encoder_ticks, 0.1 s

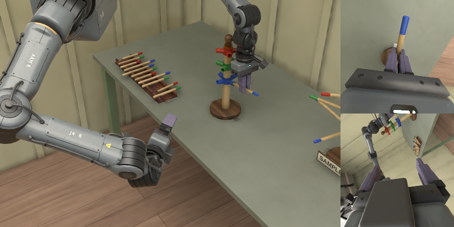R joints -35 72 6 105 -47 57 126, 309 -308 332, 11 98 -18, -33 -14 -93, 94. L joints 78 29 -111 78 -58 -4 -91, 530 190 168, 5 -6 -100, -76 -65 0, 10. Torso joints 540. Base. Camera 494 -1317 1156, -13 79 -59, 99 14 -3
1655,2871,2119,3241,1517,2694,3476,94,2940,2382,785,2934,1394,1997,1014,10,540,0,0,2048

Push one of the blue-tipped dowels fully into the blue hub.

1655,2870,2119,3242,1517,2693,3476,94,2941,2383,784,2936,1388,1995,1015,27,540,0,0,2048
